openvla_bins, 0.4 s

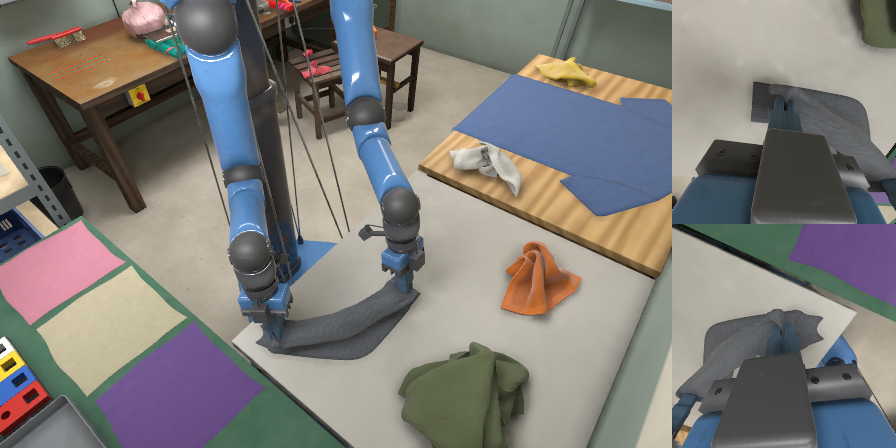R -127 228 927, 14 80 59, -98 2 20, 4. L 158 142 999, 13 80 59, -64 52 -56, 3. Base. Camera 1047, -3 -69 -72

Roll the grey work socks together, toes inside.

126 134 143 138 123 132 0 127 134 143 139 123 133 7 128 128 128
